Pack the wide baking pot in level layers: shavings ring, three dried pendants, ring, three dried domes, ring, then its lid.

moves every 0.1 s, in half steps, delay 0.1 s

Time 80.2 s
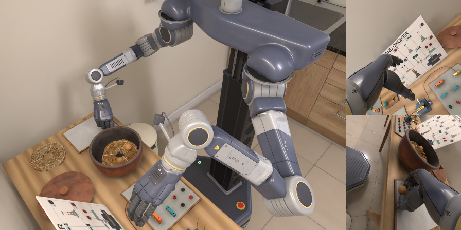C545 R426729458500600500532500405016t516522606i518564607m506543574r490541566l479539560e468672536 L484661333500600500582500558096t515512623i521394624m504394625r487393622l472396602e567655332

Ri500496501
Ri500496501
Ri500496501
Ri500495500
Rt500502499i500499499
R501504504t500505499i500497498m500500497r500500498l500501498
Rt500508498i501495497r500500497l501500497
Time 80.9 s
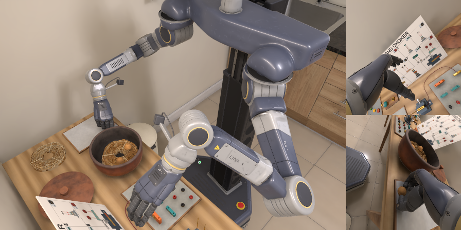C545 R426729458500600500532500405015t517522606i518561607m507543574r490541566l479539559e468672536 L484661333500600500582500558096t515512623i521394624m504394625r487393622l472396602e567655332

Rt500506499m500500497l501500497
R502496501m500500497r500500497l501500497e495492504
R502480499t500503498m500500497r500500497
R501456498500504500500t500502498i501493497m500500497l500500498
R500434494500510500500t499500498i501495498m500500497r500500497l500500498
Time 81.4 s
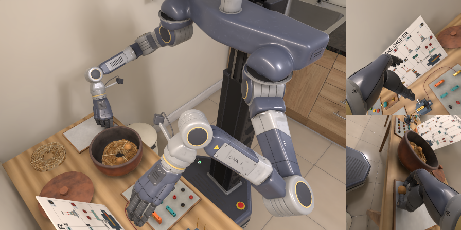C545 R425724458500600500531500405013t517525607i518563608m507543569r490540561l479539555e467670538 L483661333500600500582500558096t515512623i521394624m504394625r487393622l472396602e567655332

R501422481500514500500t499499498m500500497l500501498
R504420463500518500500m500501498r499501498e475476501
R510434443500522500500l500501500e468480491
R517458424500524500500e464492477
R524478413498522501500m500500501r500501500e461502466
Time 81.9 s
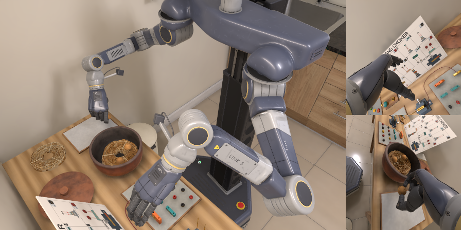C545 R427706446500600501513501401015t517523606i518561608m507544566r490541559l479541553e460665536 L483660333500600500582500558096t515512623i521394624m504394625r487393622l472396602e567655332

R525490409498522501500t500502499e458506456
R527496408498522501500i501496498
R526500413498520501500t500503499i501495497m500500499r500501499l500500499
R522502427498516501500t500504499i501494497m500500498r500501498l500501498
R516502449500512500500m500500497
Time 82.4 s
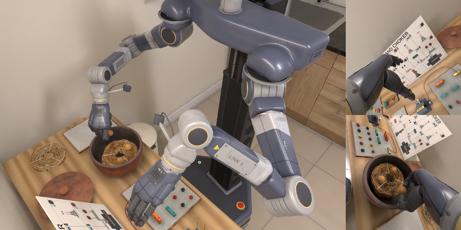C545 R433706422500600500495500400014t517523607i518561608m507544566r490542558l478541553e449668522 L483661333500600500582500558096t515512623i521394624m504394625r487393622l472396602e567655332

R510502472500508500500m500501498r500501498
R505500488t499501498i501496498
Rt499500498m500500501r500500501l500500501
R502500501498500501500m500499502r500499502l501499502
R502500501m500499502
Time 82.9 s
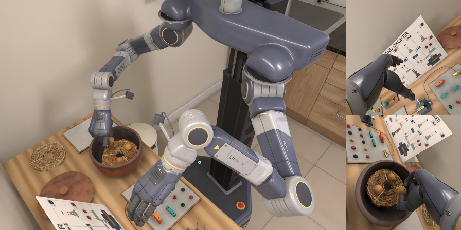C545 R434706418500600500491500400015t516523606i518561608m507544565r490542558l478541552e448669519 L484660333500600500582500558096t515512623i521394624m504394625r487393622l472396602e567655332

Rm500500502
hold
R501508502
R501526502
R501542502e511512501
R501550502e513512500
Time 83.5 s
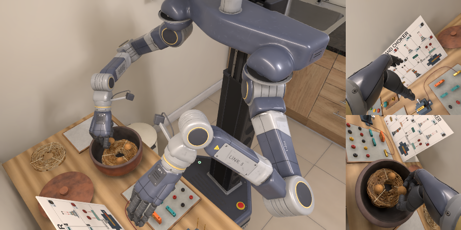C545 R434710417500600500491500400015t516523606i518561608m507544566r490542559l479541553e450670519 L484661333500600500582500558096t515512623i521394624m504394625r487393622l472396602e567655332

R501546502
R502534501
R502520501
hold
hold
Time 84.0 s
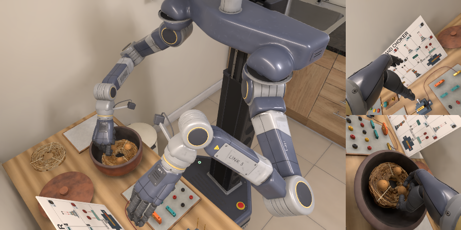C545 R434719418500600500491500400015t516523606i518561608m507544566r490542559l479541553e452673519 L484661333500600500582500558096t515512623i521394624m504394625r487393622l472396602e567655332

hold
R501500502t500501500i500498499
R501502502t500500501i500499500
R502500501t500498500i500502500
R502492501t500497500i500503500
R502478501t499495500i500505500
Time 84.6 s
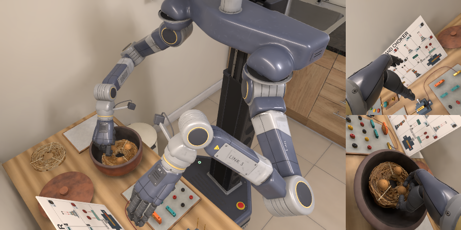C545 R434719418500600500491500400018t516521607i518563608m507544566r490542559l479541553e452673519 L484661333500600500582500558096t515512623i521394624m504394625r487393622l472396602e567655332

R501462502i499510500m500499503r500500502l500500502
R501440502t500500499m500499505l500500503
R502426501t501503500i499505500m500500505l500500503
R502434501m500500504r500500502
R502454499m500500503l500500502e478474496
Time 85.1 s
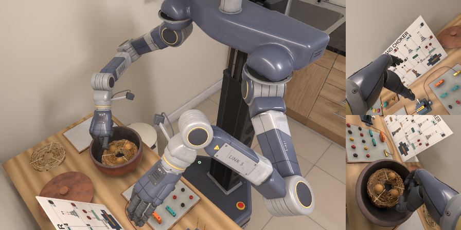C545 R434704418500600500491500400022t516520607i517572608m507544572r490542561l479540556e448668519 L484661333500600500582500558096t515512623i521394624m504394625r487393622l472396602e567655332

R502476499t500501500r500500502e484482496
R501490502r500500502
Rl500499501
R501498502r500500502
Rr500499501
Rr500499501l501500501
Rr500499501l501500501
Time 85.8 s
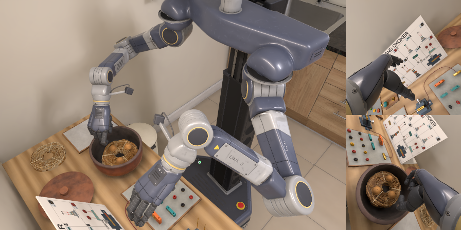C545 R434701418500600500491500400021t516521607i517572608m507544574r490541565l479539559e446666519 L483661333500600500582500558096t515512623i521394624m504394625r487393622l472396602e567655332

hold
hold
R501500504
Rr500500501
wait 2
Rt500499501i500501502m500500501
Rt501495508i500508510m499501512
Rt501484516i501521516m498510532
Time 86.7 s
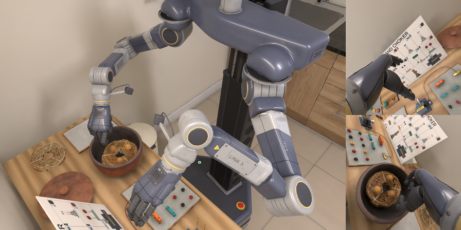C545 R434701418500600500491500400022t516521607i517573609m507543575r490541566l479539560e446666519 L483661333500600500582500558096t515512623i521394624m504394625r487393622l472396602e567655332

Rt501474515i504526513m499538546
Rt498473508i506522506m501559537
Rt499483502i506511501m502545518
Rt498493500i503505500m501525502
Rt499498499m500511499
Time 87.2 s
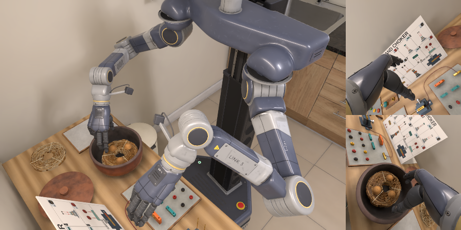C545 R434701418500600500491500400096t516489623i523605625m506598626r490541566l479539560e446666519 L483661333500600500582500558096t515512623i521394624m504394625r487393622l472396602e567655332

hold
hold
R482498503500504500500t500503501i500499500m500498500
R460500506500510500500t500515501i500490500m500488500
R436500509500514500500t500517501i501489500m500487500
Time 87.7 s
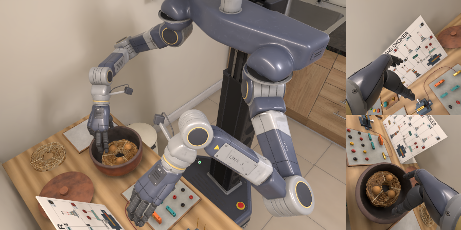C545 R431701418500600500489500401096t515490624i523602626m506605625r490541566l479539560e446665519 L484661333500600500582500558096t515512623i521394624m504394625r487393622l472396602e567655332

R416502513500518500500m500488500
R406508513500522500500i500491499m500489500
R404516514501522502500t500504500i500495500m500495500
R404522514501522502500i500495500m500495500e488492487
R406528515501520502500t500507500i500499500m500499500r500500499e487492485
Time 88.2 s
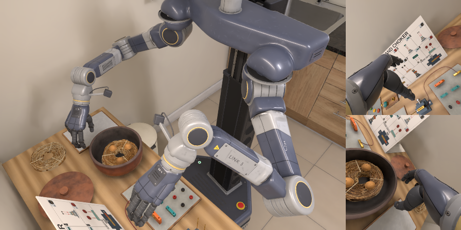C545 R407704421501600500471500404065t515507624i524587625m506587625r490541566l479539560e443664517 L483661333500600500582500558096t515512623i521394624m504394625r487393622l472396602e567655332

R406530515499520502500t500501500i500499500m500498500r499500500e488498481
R408530515498522501500t500499500e488500474
R412530514500522500500e486498469
R418530512501518502500e486496467
R438524510499514502500e488496472
